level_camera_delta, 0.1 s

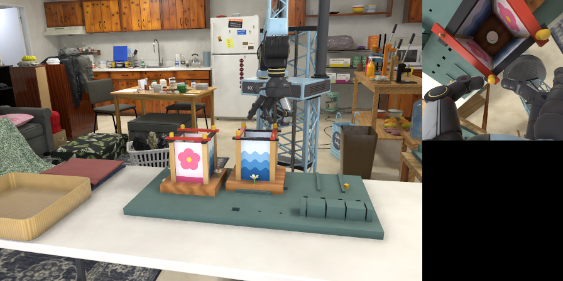R 230 309 1280, -1 100 -2, -47 2 88, 32, tips 0 -29 158, 30 124 158, 0 26 160, -30 121 160. Base. Camera 542, -1 27 96, 100 3 0

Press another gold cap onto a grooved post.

R500500500t500499500i500501499m500500500r500504497 B500500500
